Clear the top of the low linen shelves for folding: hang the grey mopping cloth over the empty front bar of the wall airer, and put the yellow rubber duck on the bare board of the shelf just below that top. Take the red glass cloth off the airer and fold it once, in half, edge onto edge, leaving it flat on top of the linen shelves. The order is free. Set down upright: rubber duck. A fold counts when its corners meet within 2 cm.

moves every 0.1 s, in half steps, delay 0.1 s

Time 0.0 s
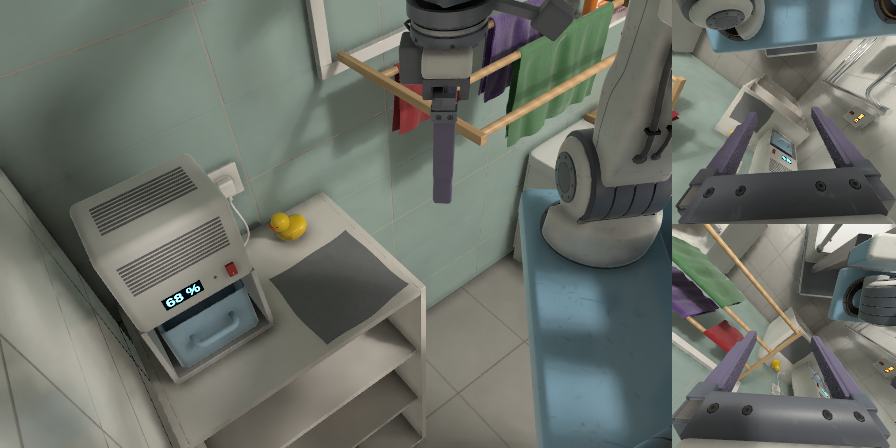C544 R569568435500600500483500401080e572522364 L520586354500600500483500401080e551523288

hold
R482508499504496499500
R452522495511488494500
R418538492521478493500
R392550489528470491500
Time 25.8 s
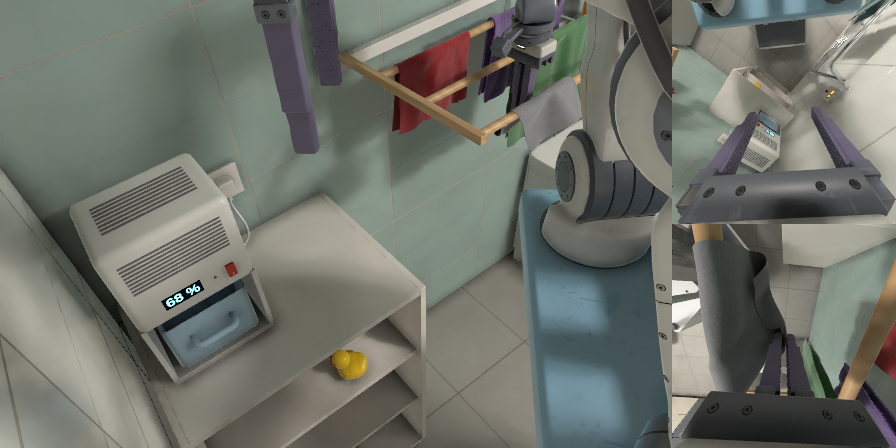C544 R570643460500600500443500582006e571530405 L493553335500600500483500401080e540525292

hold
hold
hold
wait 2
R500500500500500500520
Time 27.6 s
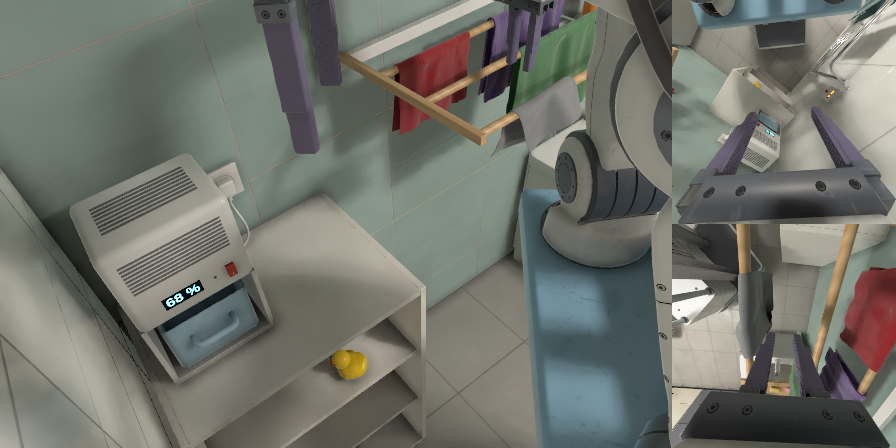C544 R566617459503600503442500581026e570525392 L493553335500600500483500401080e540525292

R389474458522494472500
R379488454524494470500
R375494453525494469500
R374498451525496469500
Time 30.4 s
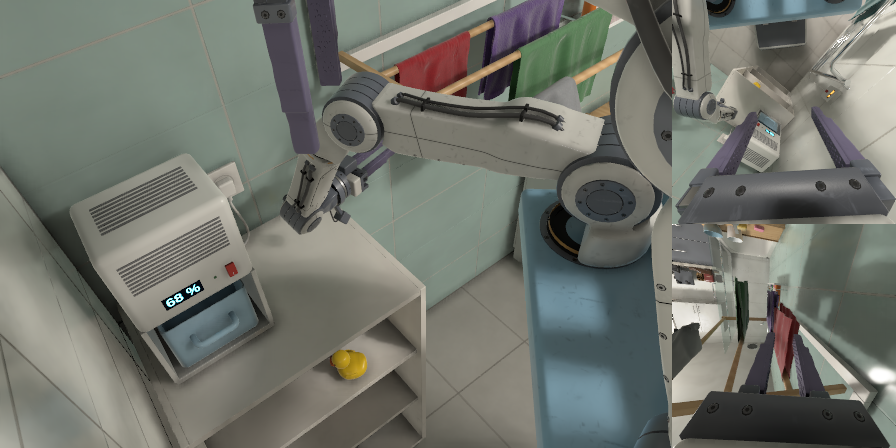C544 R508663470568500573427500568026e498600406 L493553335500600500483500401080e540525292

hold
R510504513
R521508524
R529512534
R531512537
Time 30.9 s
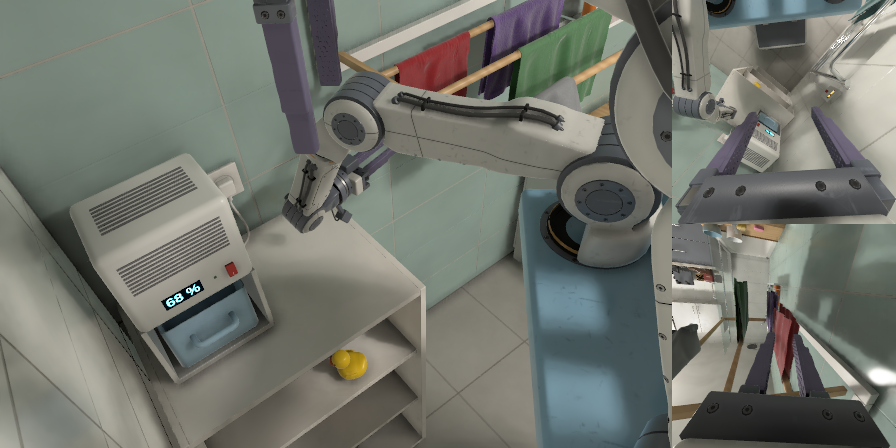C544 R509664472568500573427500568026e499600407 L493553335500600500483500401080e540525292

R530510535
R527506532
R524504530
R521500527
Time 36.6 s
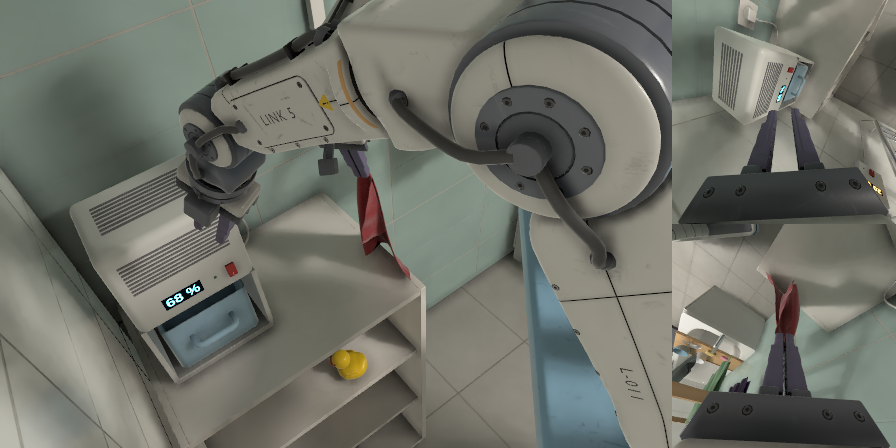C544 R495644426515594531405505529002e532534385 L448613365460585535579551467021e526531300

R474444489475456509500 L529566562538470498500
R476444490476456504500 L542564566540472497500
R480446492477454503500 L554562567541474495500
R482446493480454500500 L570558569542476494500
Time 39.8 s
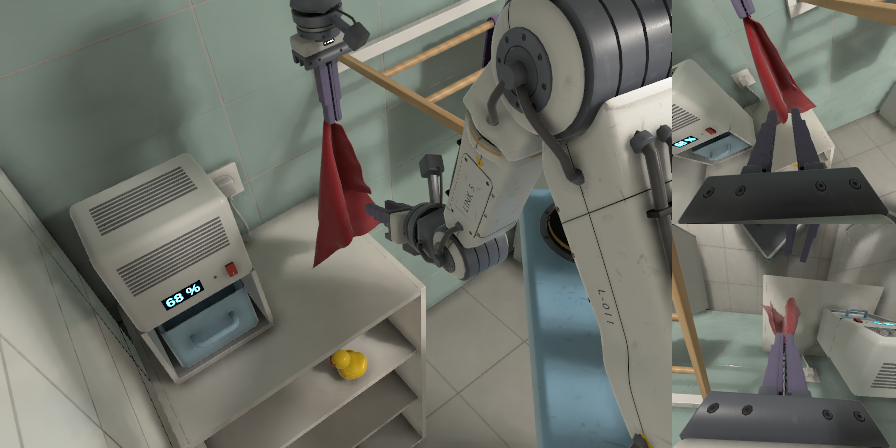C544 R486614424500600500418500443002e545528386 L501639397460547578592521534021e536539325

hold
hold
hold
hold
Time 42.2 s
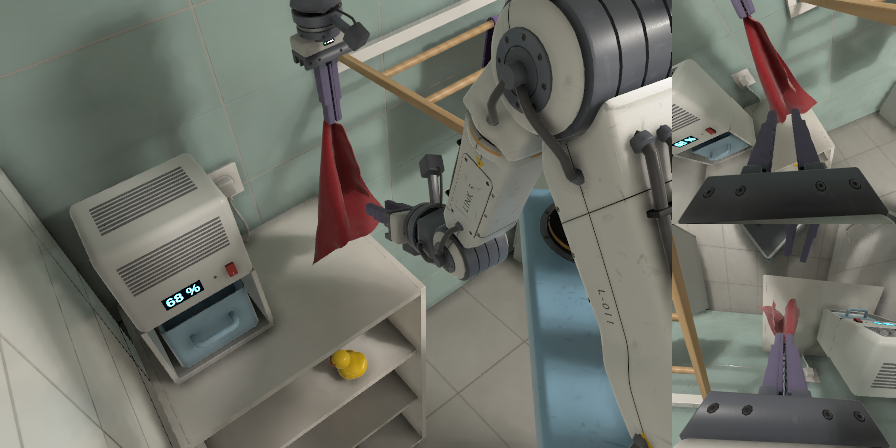C544 R486614424500600500418500443002e545528386 L501639397460547578592521534021e536539325

hold
hold
hold
hold
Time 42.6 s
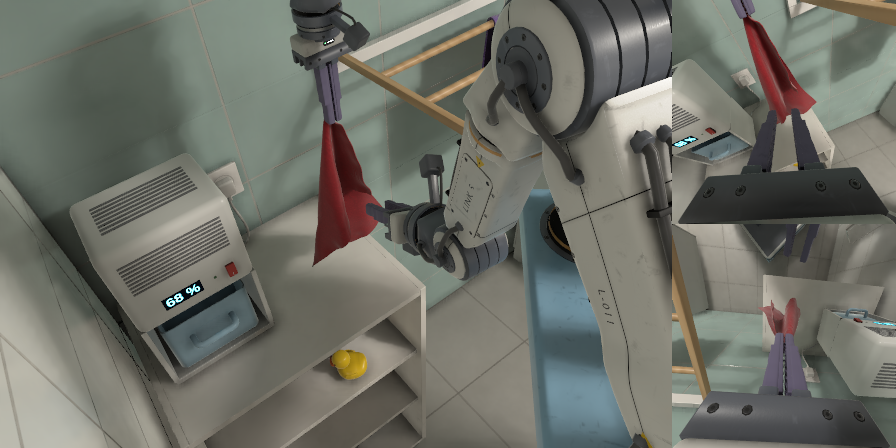C544 R486614424500600500418500443002e545528386 L501639397460547578592521534021e536539325

hold
hold
hold
hold
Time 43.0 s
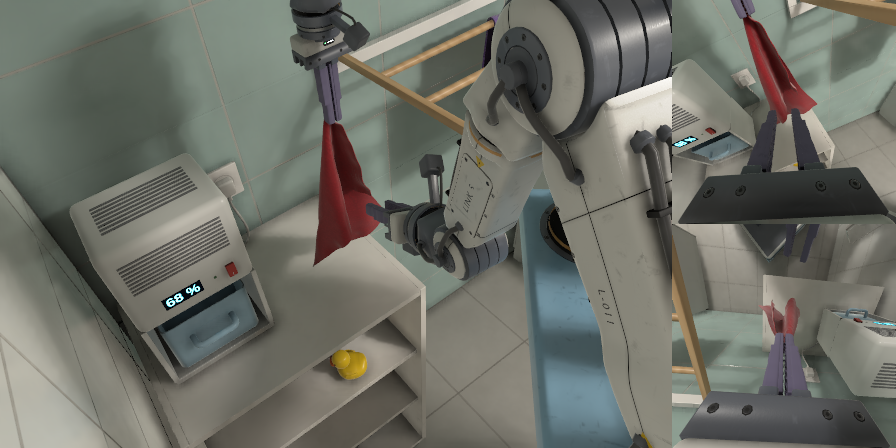C544 R486614424500600500418500443002e545528386 L501639397460547578592521534021e536539325

hold
hold
hold
hold
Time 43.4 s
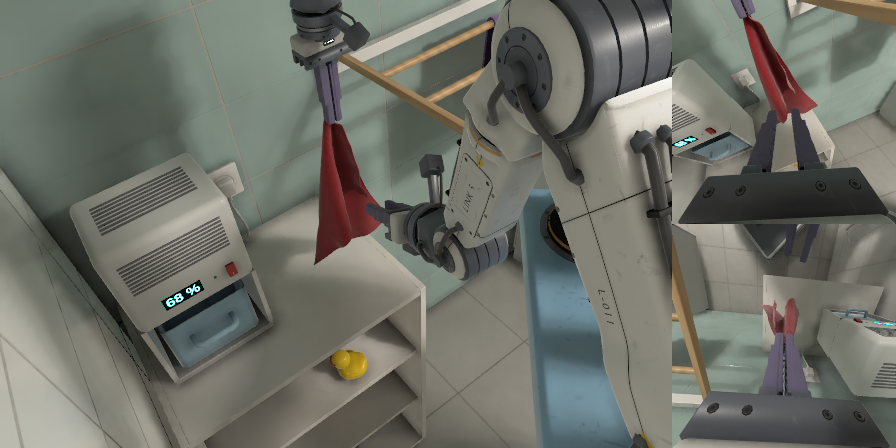C544 R486614424500600500418500443002e545528386 L501639397460547578592521534021e536539325

L495500528
L491500558
L485502586
L484502596
L482508592
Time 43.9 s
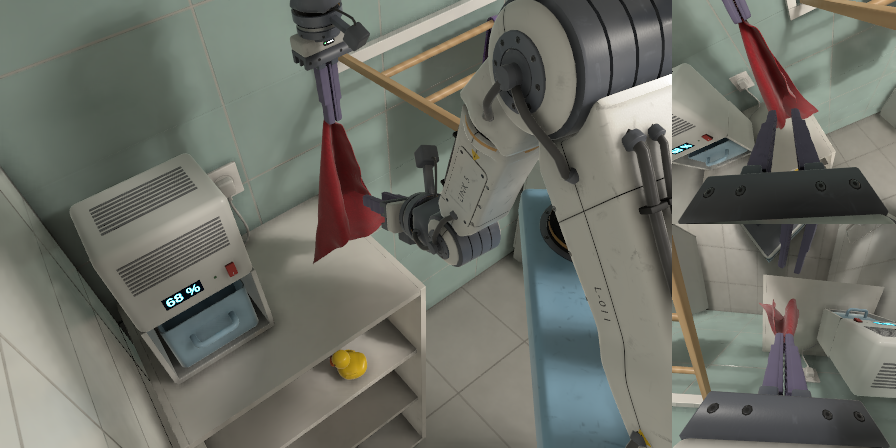C544 R486614424500600500418500443002e545528386 L500639405460547578591521534021e536541327

L482514584
L482520569
L483524557
L488532541
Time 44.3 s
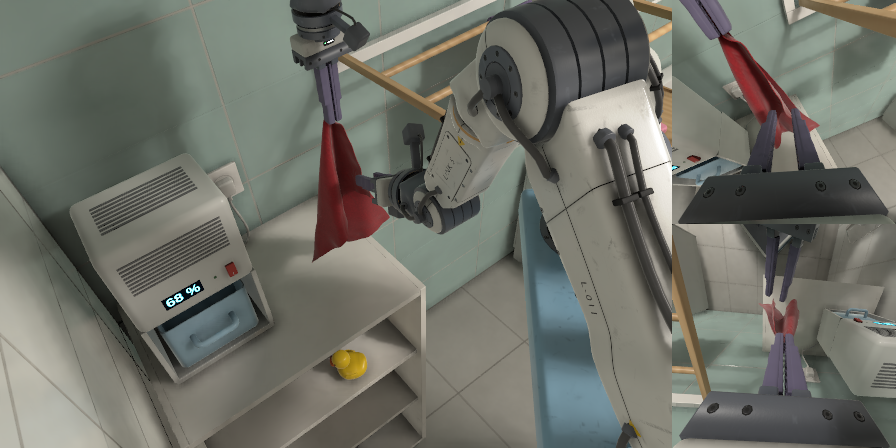C544 R486614424500600500418500443002e545528386 L497641419460548578591521534021e535547334

L493538530
L499544516
L504546504
L508548497
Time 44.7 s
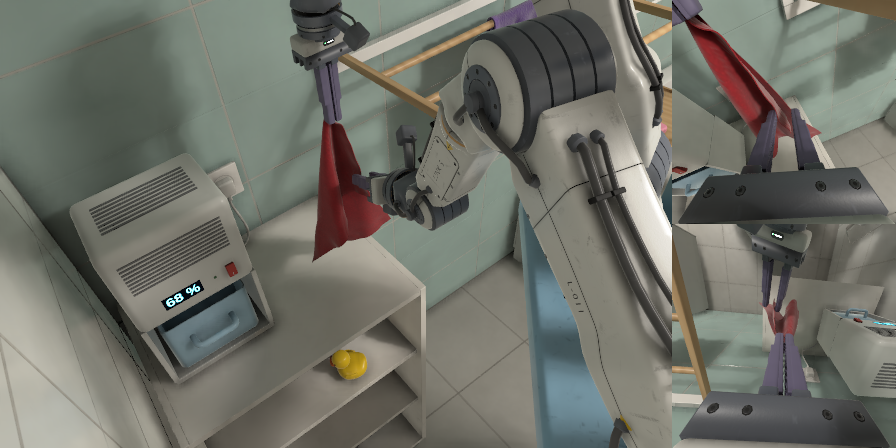C544 R486614424500600500418500443002e545528386 L495647424460548578591521534021e534553339

L510546493
L508534494
hold
hold
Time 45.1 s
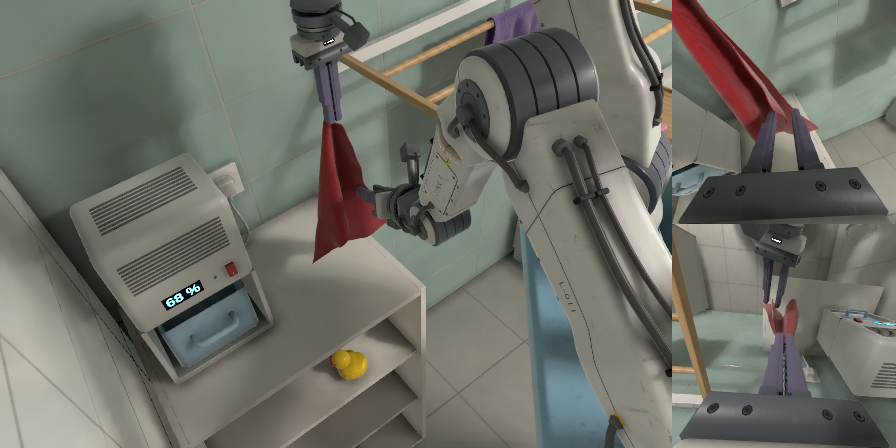C544 R486614424500600500418500443002e545528386 L497654424460547578591521534021e533558342

hold
hold
hold
hold
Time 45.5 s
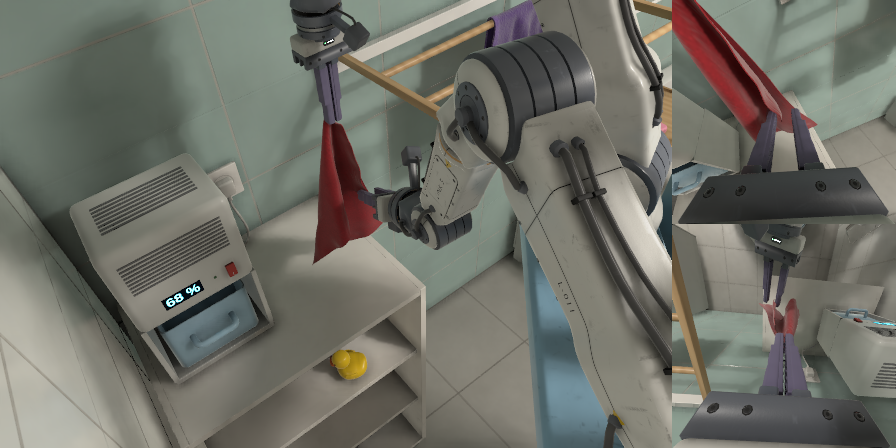C544 R486614424500600500418500443002e545528386 L497655424460547578592521534021e533559343

hold
hold
hold
hold
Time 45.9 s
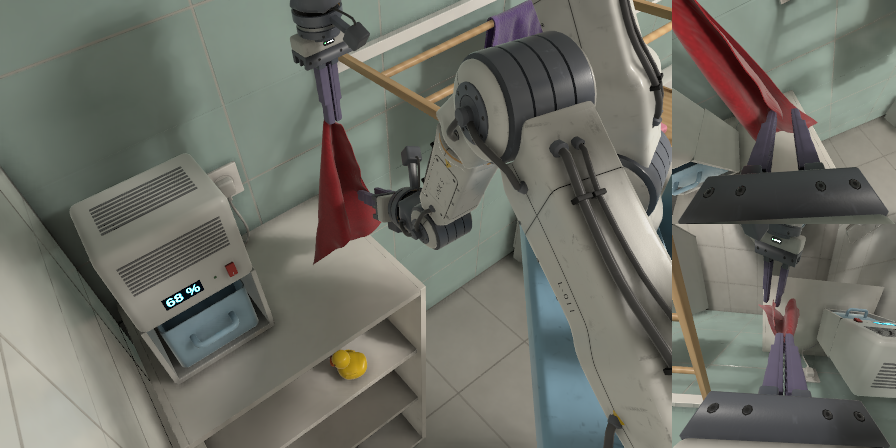C544 R486614424500600500418500443002e545528386 L497655424460548578592521534021e533559342

hold
L500500500501500501493
hold
L500500500500500500495
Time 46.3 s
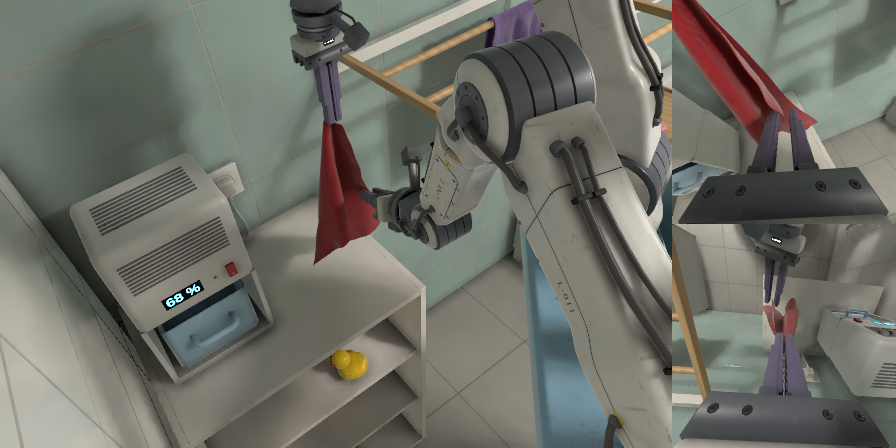C544 R486614424500600500418500443002e545528386 L497655424460547578591521534014e533559342

hold
L500500500500500500497
hold
L500500500500500500497
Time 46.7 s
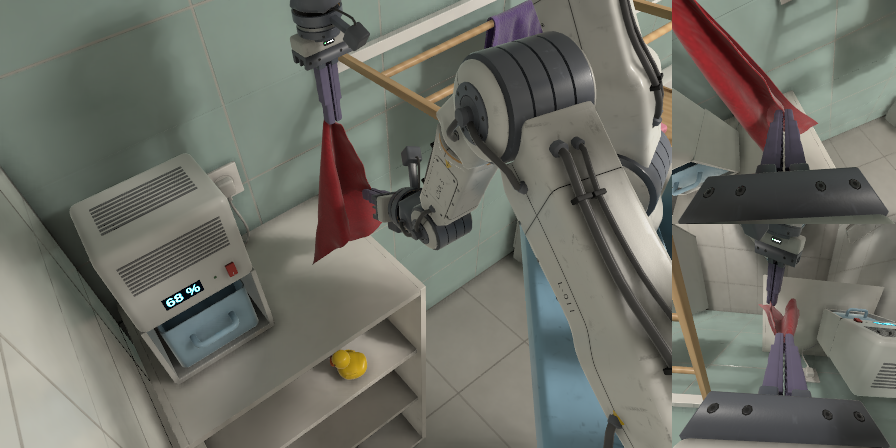C544 R486614424500600500418500443002e545528386 L497655424460547578591521534002e533559343

hold
L499498496499502501500
R507504493 L489492480492508511504
R515508487 L479486462483514523500
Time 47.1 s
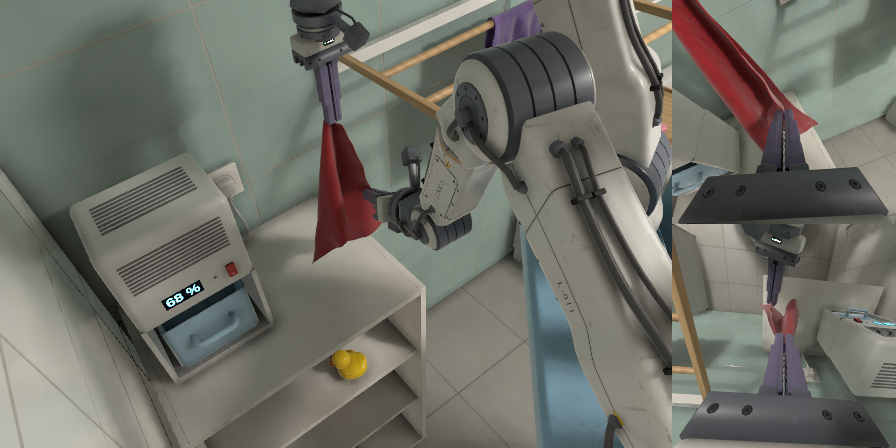C544 R486614424500600500418500443002e545528386 L497655423460547578592522534002e533559343

R521510481 L470480448478520531500
R524512479 L466476441475522534500
R524512479 L464476439473524536500
R524514479 L463476438472524537500
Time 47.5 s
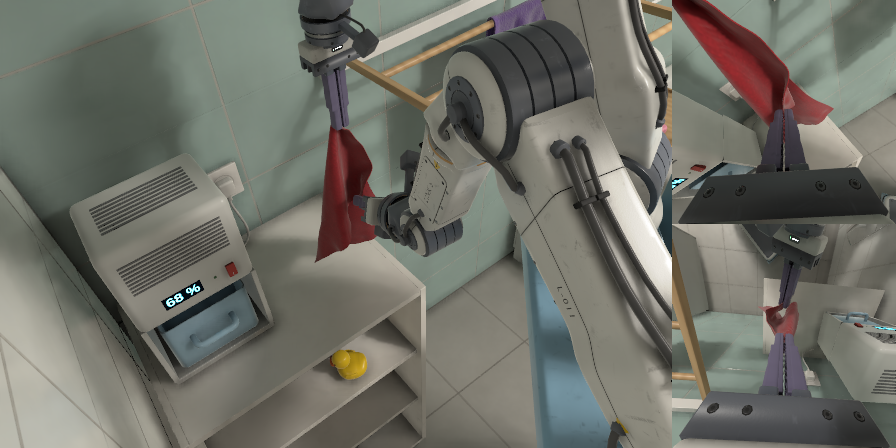C544 R489616421500600500418500443002e547527384 L492651415460550577589540521002e531554338

R525514477 L463476438472522537500
R525518477 L464474439472522537500
R527520476 L464472439472522537500
R531524474 L466470441472524537500
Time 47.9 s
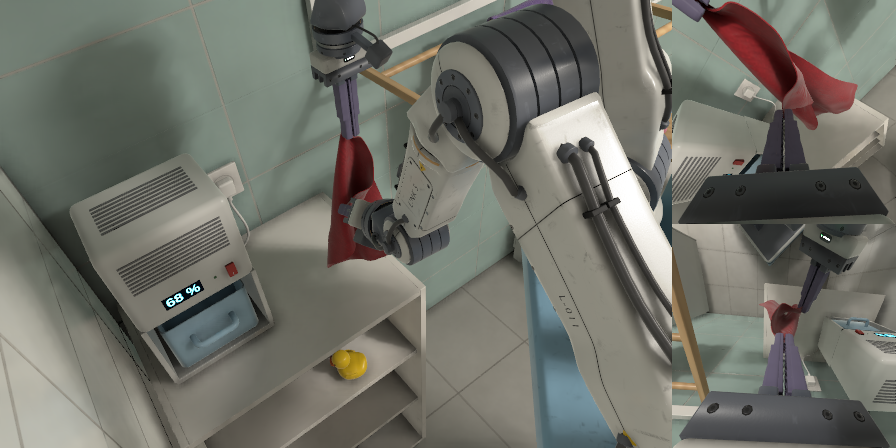C544 R493618417500600500418500443002e550526382 L486647406459553574580559502002e528548331

R532528473 L468470441472524537500
R534532471 L468468441472524537500
R535538470 L468466441473522538500
R535540467 L470462442473522538500
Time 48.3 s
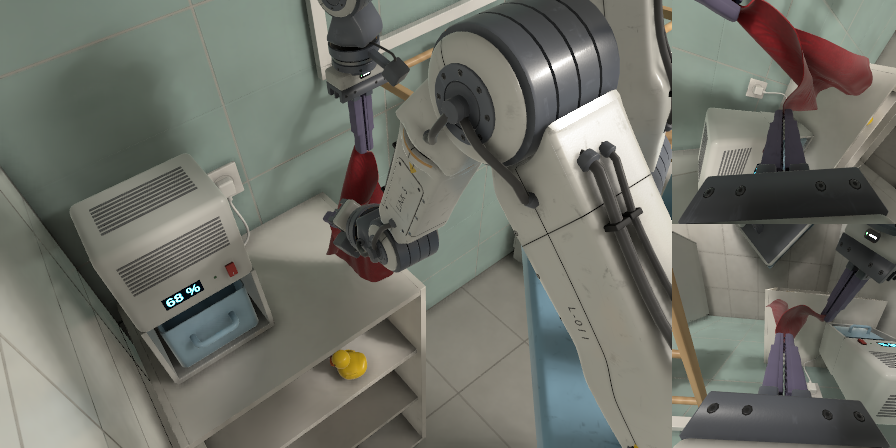C544 R498623413500600500418500443002e553525380 L481642396457556571565573482002e527542323

R539546466 L471460444475522537500
R541548464 L474458444473522536500
R539548466 L476460448475522534500
R535544470 L477464452476520530500
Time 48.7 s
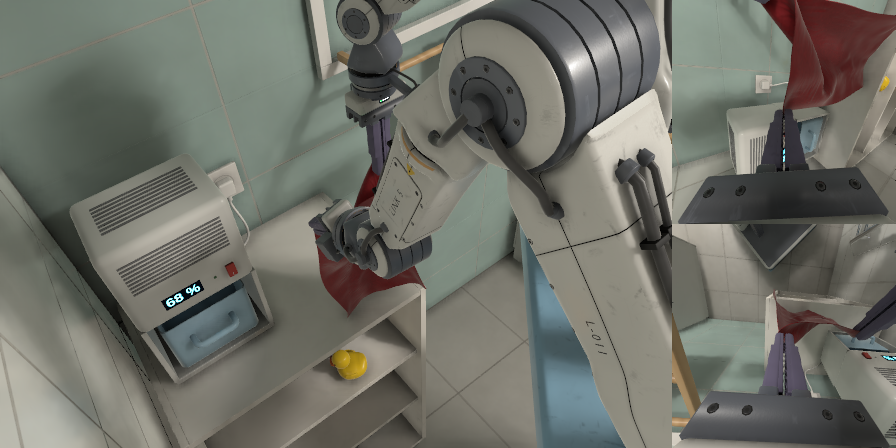C544 R504630408500600500418500442002e556524378 L476636387455557569546581464002e527537315

R524530479 L486476466483514523500
hold
hold
L499498499
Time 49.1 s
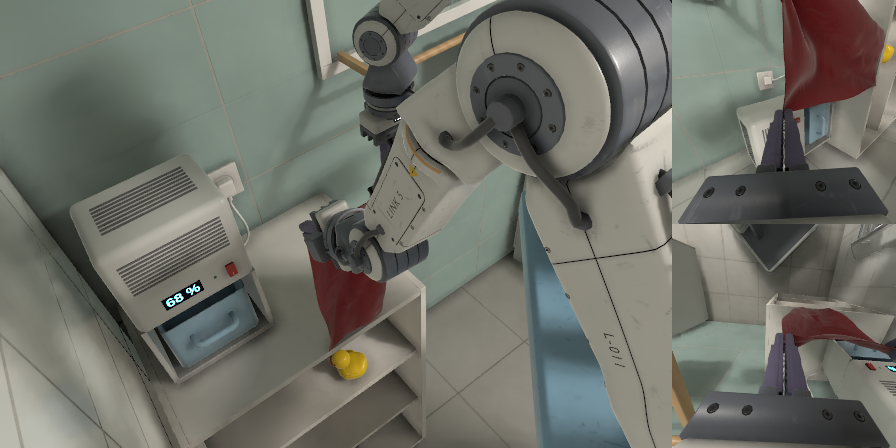C544 R508635404500600500418500443002e557524377 L474632382453557567533582453002e529533310

hold
hold
hold
hold
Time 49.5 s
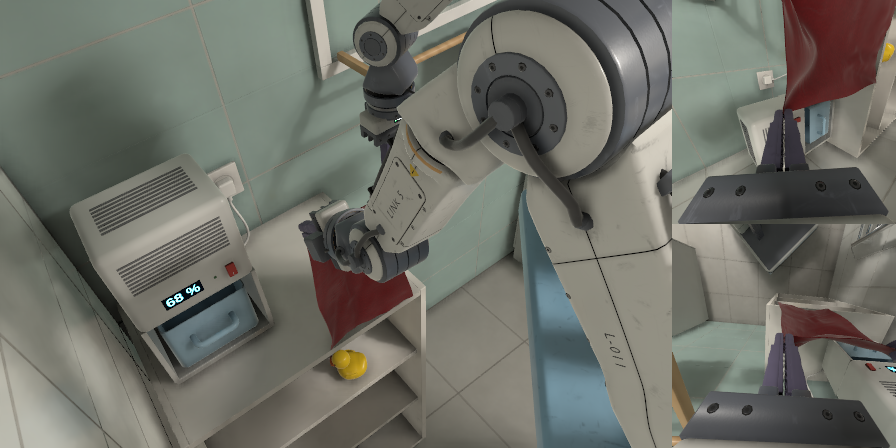C544 R508635404500600500418500443002e557524377 L474632382453557567533582453002e529533309

hold
hold
hold
hold
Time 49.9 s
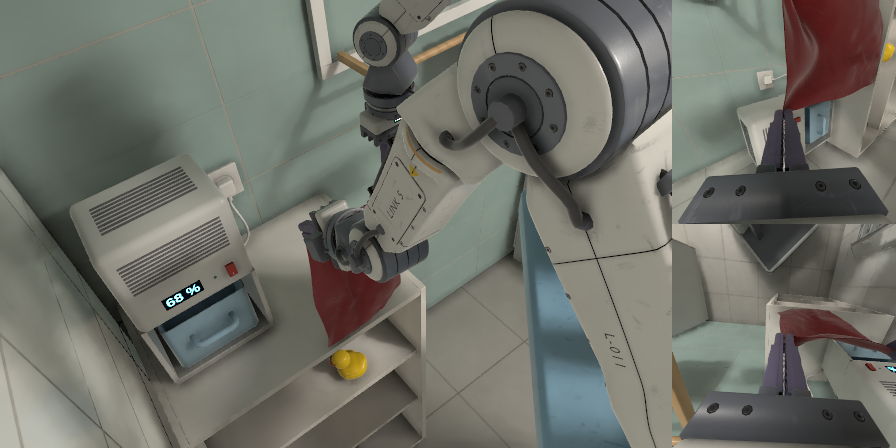C544 R508635404500600500418500443002e557524377 L474632382453557567533582453002e529533309

hold
hold
hold
hold
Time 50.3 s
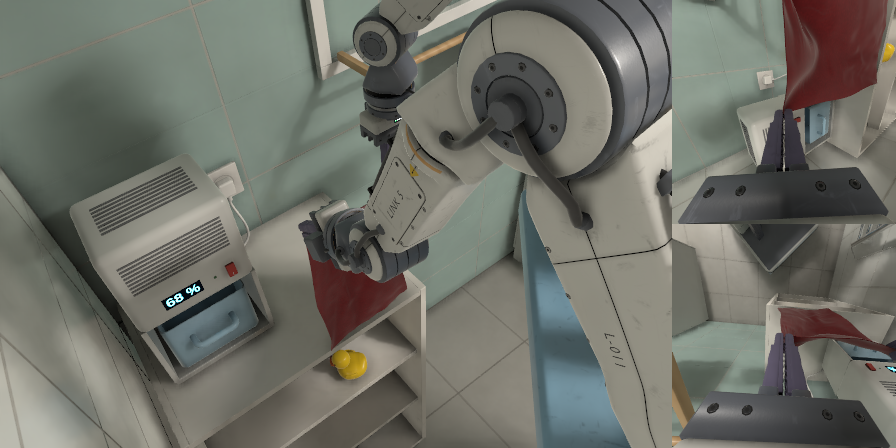C544 R508635404500600500418500443002e557524377 L474632382453557567533582453002e529533309

hold
hold
hold
hold
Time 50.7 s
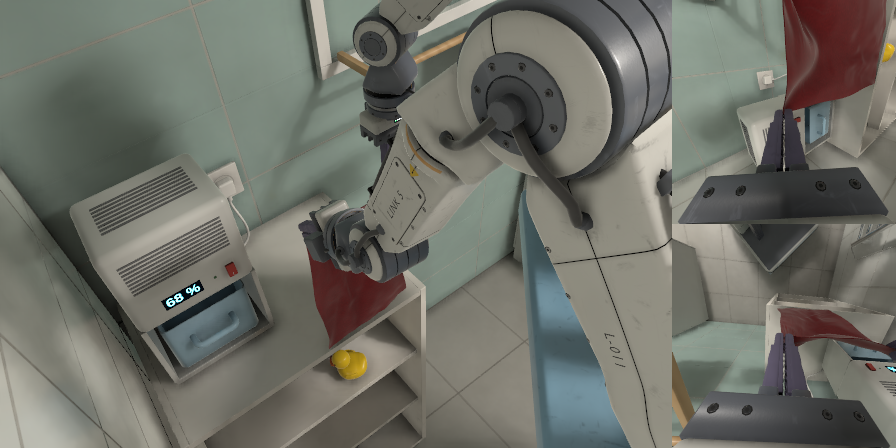C544 R508635404500600500418500443002e557524377 L474632382453557567533582453002e529533309

hold
hold
hold
hold
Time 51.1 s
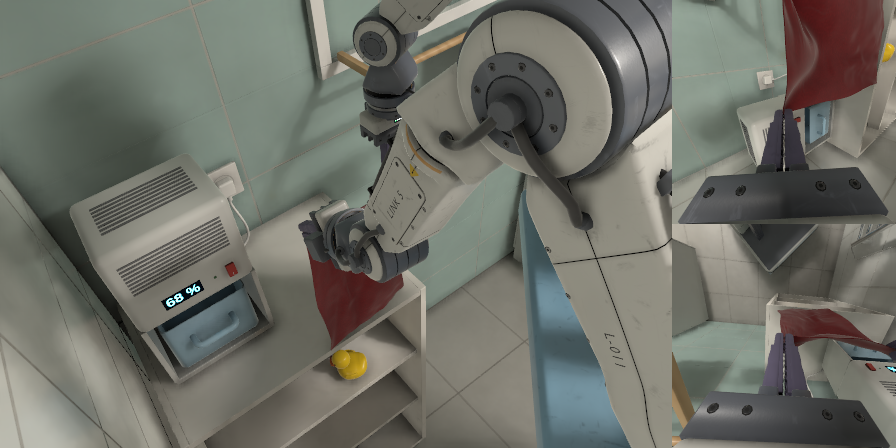C544 R508635404500600500418500443002e557524377 L474632382453557567533582453002e529533309

hold
hold
hold
hold
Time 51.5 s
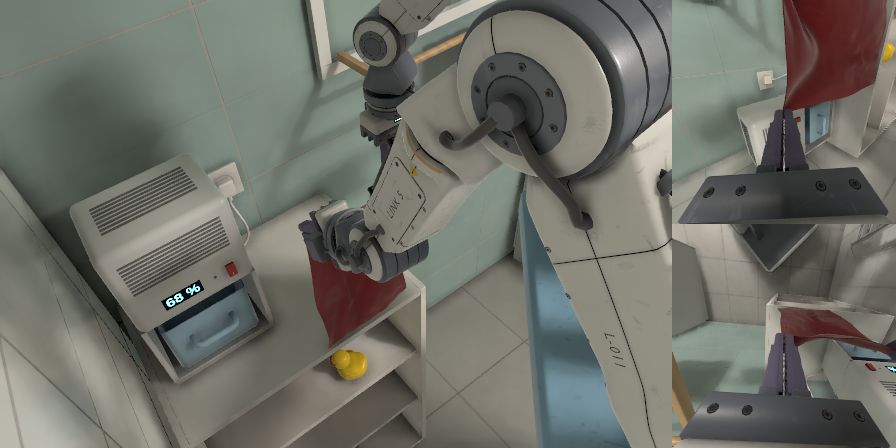C544 R508635404500600500418500443002e557524377 L474632382453557567533582453002e529533309

hold
hold
hold
hold
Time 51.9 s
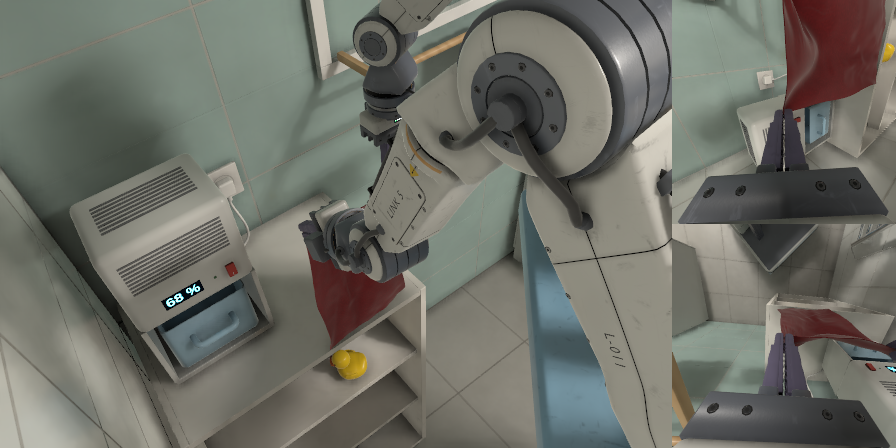C544 R508635404500600500418500443002e557524377 L474632382453557567533582453002e529533309

hold
hold
R489512517 L487510518
R476522536 L476522536
R465532550 L465532550
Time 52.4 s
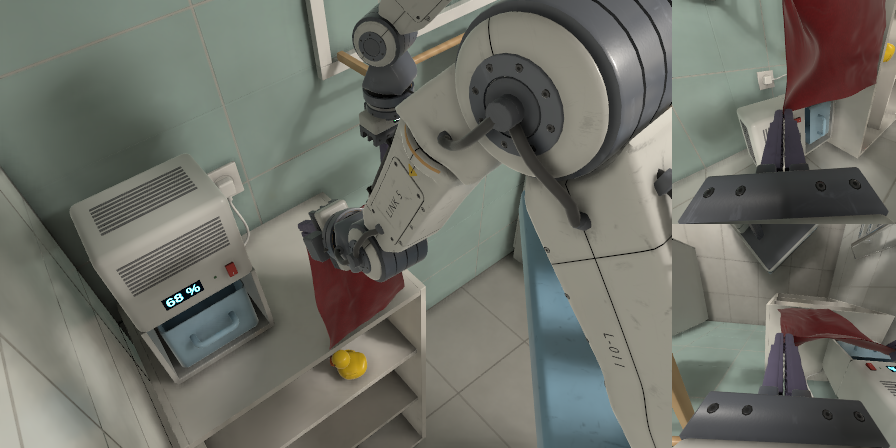C544 R508636405500600500418500442002e556524377 L473633383453557567533582453002e529534310

R461536557 L461536554
R462536555 L461534554
R461536557 L461536557
R461536557 L461536557
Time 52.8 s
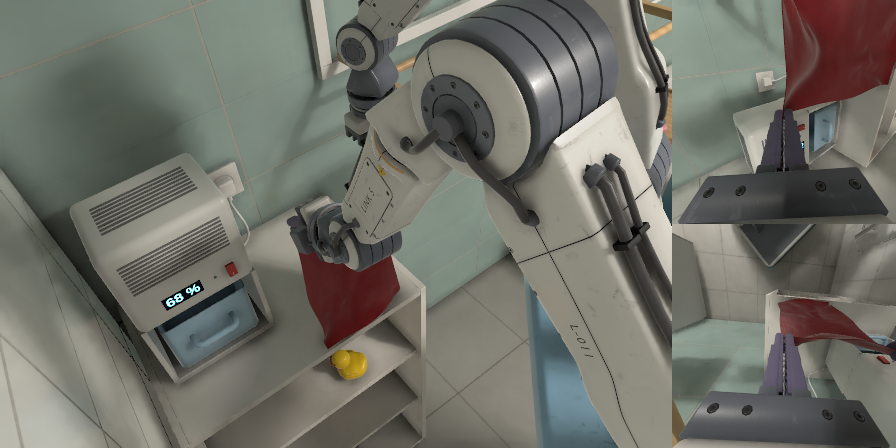C544 R502641414500600499418500443002e548527384 L467639391453557567533582453002e523540317

R461538557 L461538557
R461542557 L461540557
R461546557 L461546557
R459554555 L462554555501500501500
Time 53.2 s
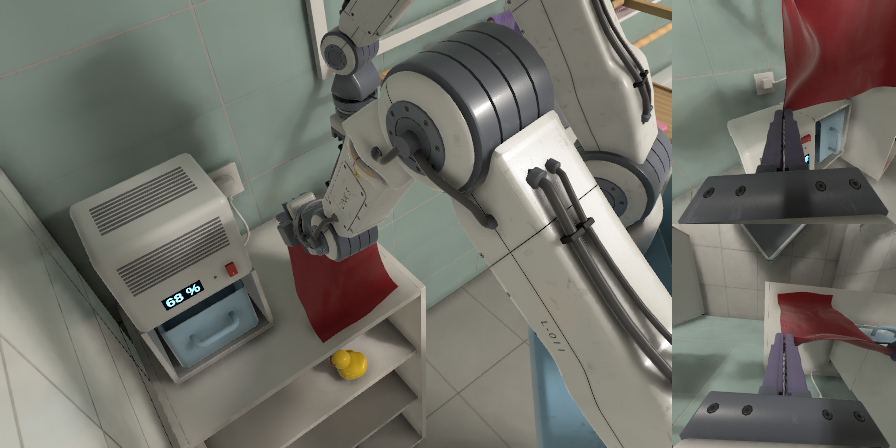C544 R495648423500600499418500443002e539532392 L461645401453557567533582453002e518547324

R459562555 L462562555504500501500
R461568557 L461570554506500503500
R461570557 L459572555506500503500
R462572555 L461574554504500504500
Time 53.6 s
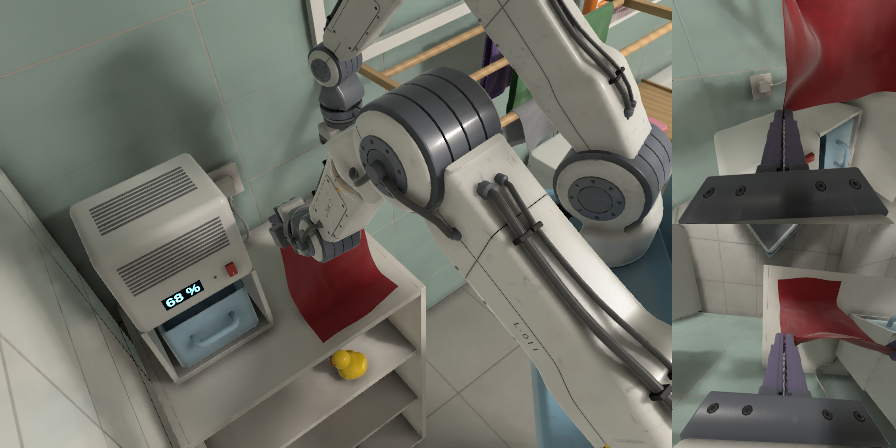C544 R489658432500600499418500443002e530540400 L454655410452556568532583455002e513559331

R462574555 L462574555504500504500
R462574555 L462574555504500504500
R464574551 L464574551504500504500
R471576541500500497500 L472578540
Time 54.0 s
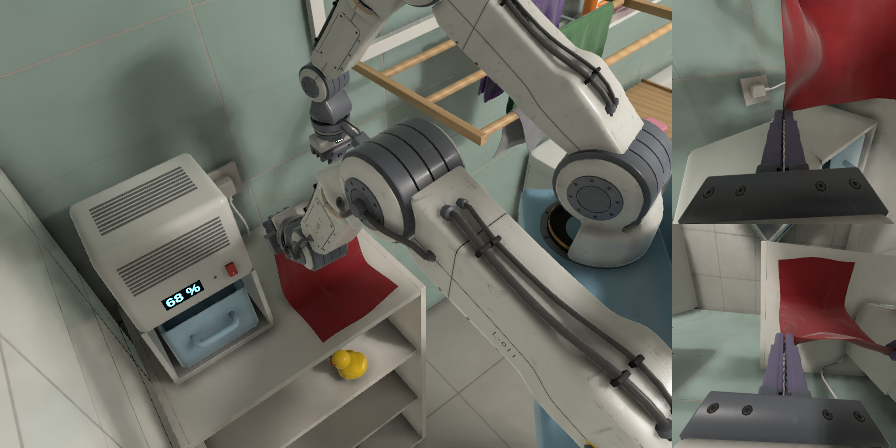C544 R482669441500600499418500443002e523551408 L448667419451553569531585457002e508574338

R483578523499500496500 L485580521
R504572493496500493500 L506574491497500497500
R524562464493500490500 L525564463494500494500
R541548442491500489500 L541552442490500493500
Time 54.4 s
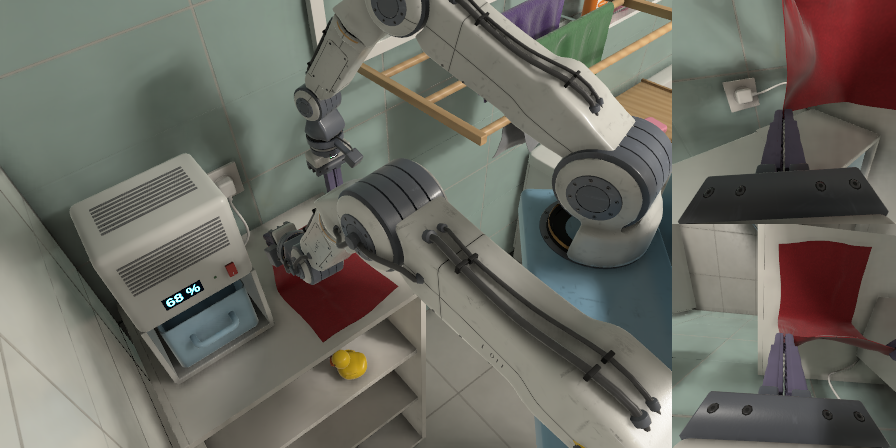C544 R480682444503600498418501443002e517563414 L446679422451553569531585457002e506588341

R548538432491500489500 L548544432489500492500
R548532435491500489500 L546536433489500492500
R541526442493500490500 L541528442489500492500
R527516462 L527518462
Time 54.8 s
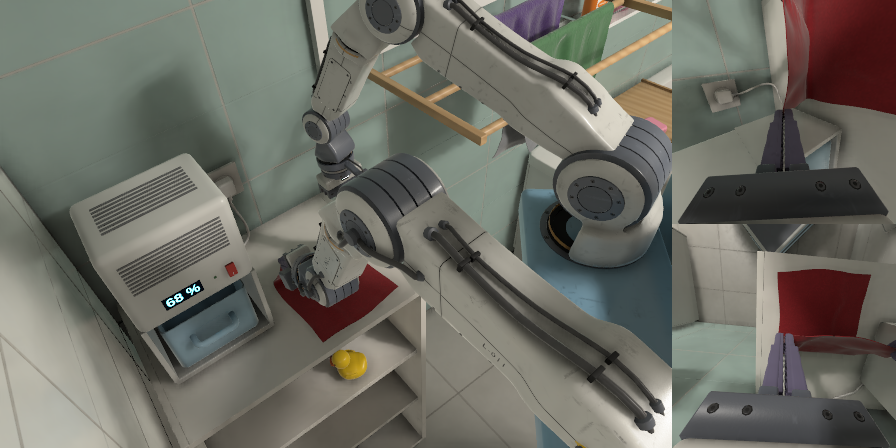C544 R487688434509599493418504443002e515564413 L453686411454559566534581452002e506586340

R515508479 L514508480
R506502491499500499500
R501500499
hold
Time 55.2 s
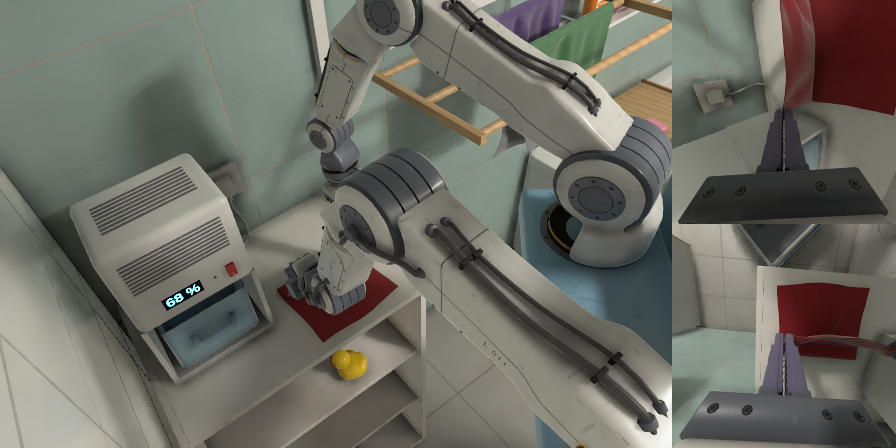C544 R490690430511599492418504443002e514564412 L456688408455562564536579450002e506584340

hold
hold
R510516487497500497500 L513516482
R518532473497500494500 L525532466499500499500
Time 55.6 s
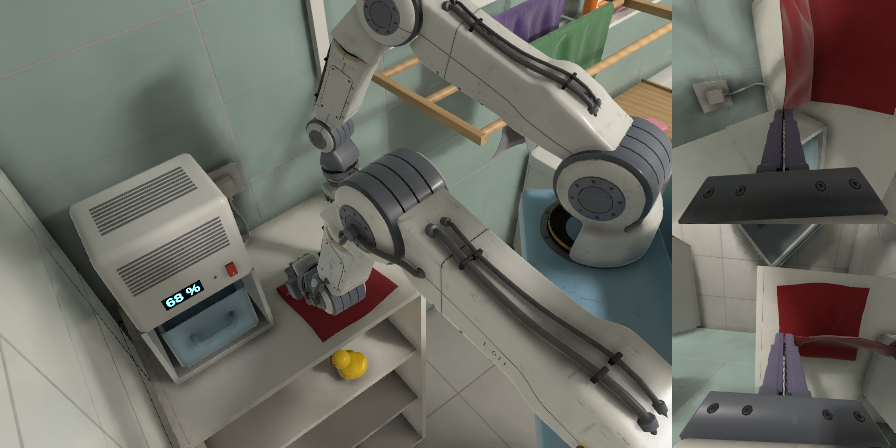C544 R490690430511599492418504443002e514564412 L456688408455562564536579450002e506584340

R527546462494500492500 L536548449
R528550457496500490500 L538552445496500499500
R531550457494500492500 L539552443
R531552457494500492500 L538552445496500499500
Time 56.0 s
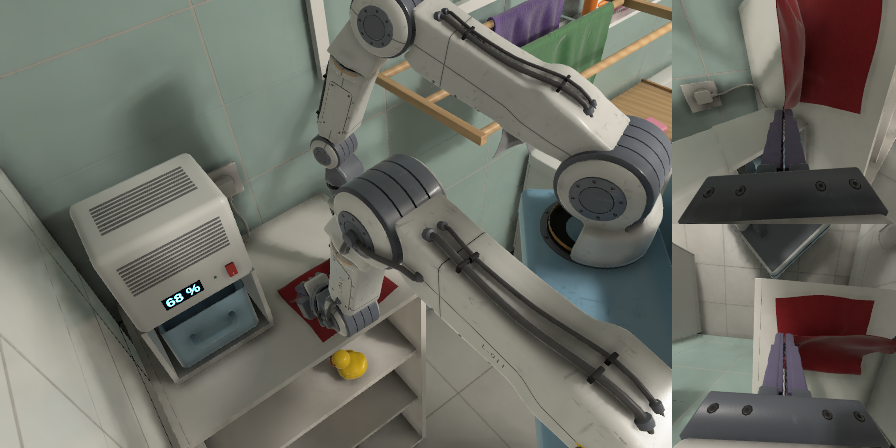C544 R494697425516598489418507443002e512568412 L461695400455563564536578449002e505586340

R527554462496500493500 L535554450
R522554466497500494500 L529554459
R518554473 L522554469499500499500
R515552479 L518550476
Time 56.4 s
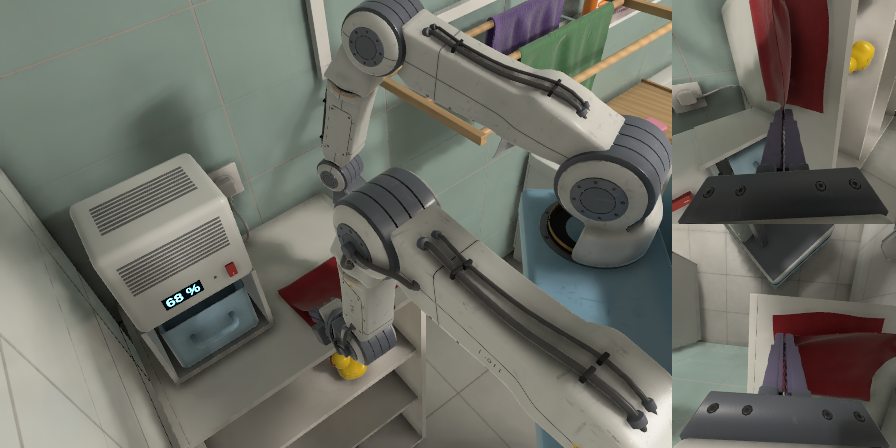C544 R498705419519597487419508442002e508574412 L466704392455564563537577448002e504590341

R511550483 L513548482
R510544487 L510542487
R506530491 L506530491
hold
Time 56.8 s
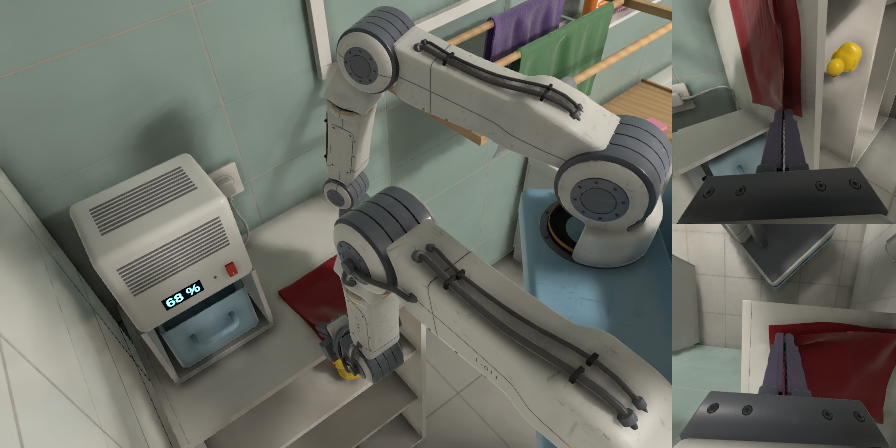C544 R500713416520597487419509443002e506580412 L468711390456564562537577448002e504597341

hold
R500502500
hold
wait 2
R500500500500500497513
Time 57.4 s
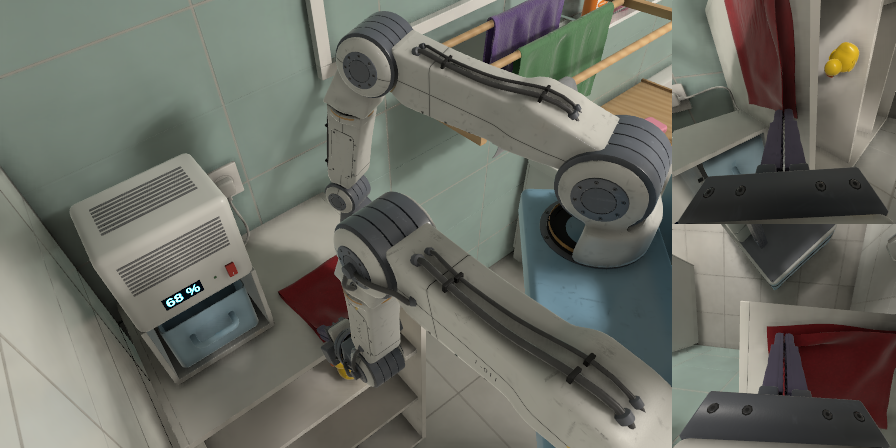C544 R500714416520597487419509442002e505582412 L469713389456564562537577448002e504599341

hold
hold
R500500500500500500500
R509500506
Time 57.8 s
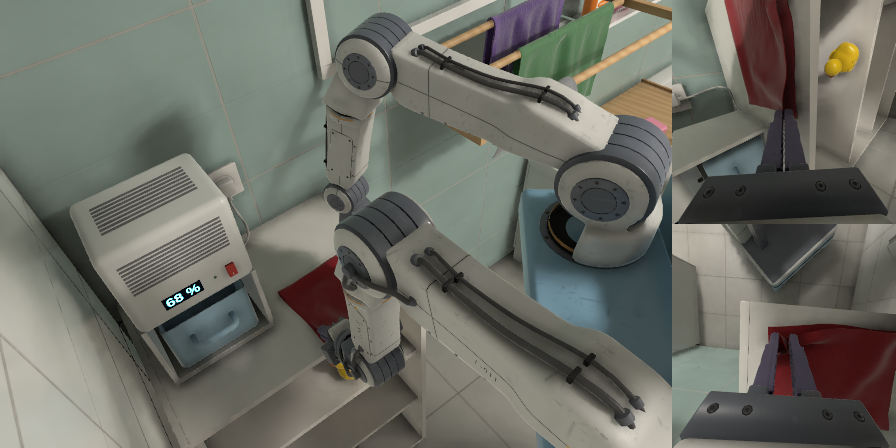C544 R500714416521597487419509442015e505582412 L469713389456564562537577448002e504599341

R523500514
R534498522
R541500529
R543498531
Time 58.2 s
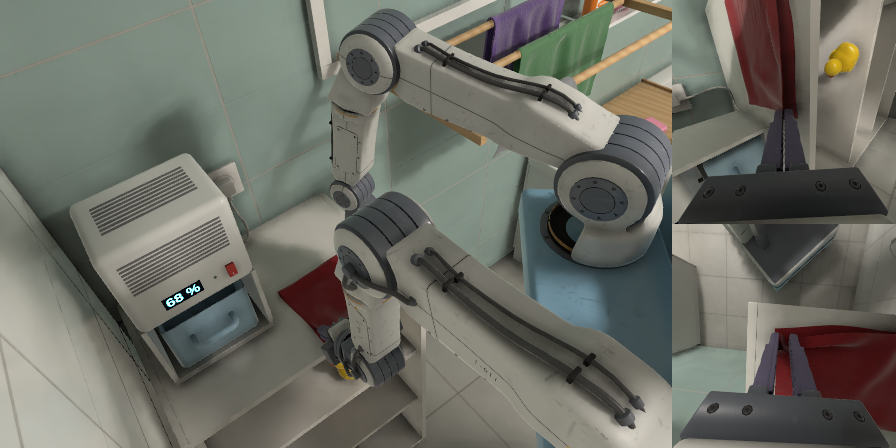C544 R504714418520597487419509443015e506582414 L469713389456564562537577448002e504599341

R545496531
R543482531
R540460528500502500500
R534432522
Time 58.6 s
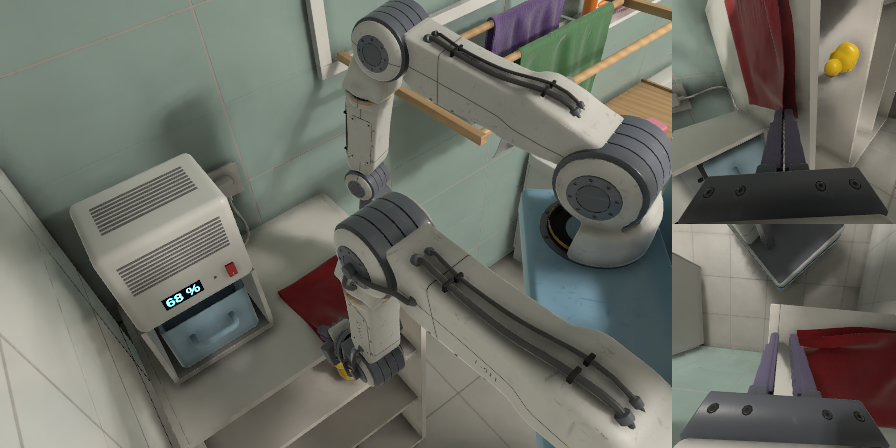C544 R511713423520597486419509443015e511581419 L469713389456564562537577448002e504599341

R527408518500500500500
R520390514
R513378510
R509382506
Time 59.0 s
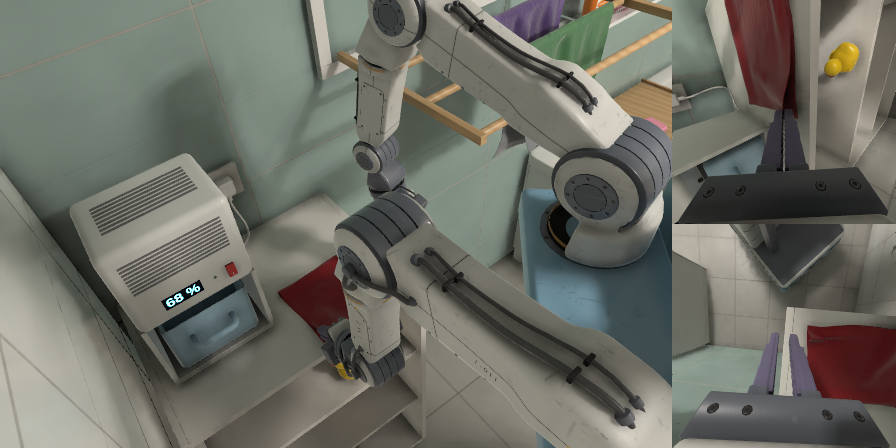C544 R515699426520597487418509443015e517569420 L469713389456564562537577448002e504599341

R504398501
R503428500
R501460499
hold
